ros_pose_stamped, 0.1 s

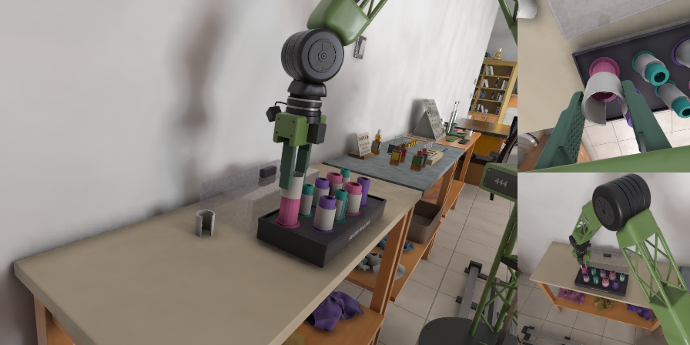R 850 17 122, 0 1 -100, -80 -60 0, 43. Base. Camera 1114 600 332, -30 -91 -29, -95 28 11
pose: {position: {x: 0.8499, y: 0.0174, z: 0.1223}, orientation: {x: -0.895, y: 0.446, z: 0.002, w: 0.003}}
gripper: {position: 0.0431}
base: {forward: 0.0000, left: 0.0000, turn_left: 0.000}

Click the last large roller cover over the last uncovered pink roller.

pose: {position: {x: 0.8499, y: 0.0173, z: 0.0936}, orientation: {x: -0.895, y: 0.446, z: 0.001, w: 0.003}}
gripper: {position: 0.0337}
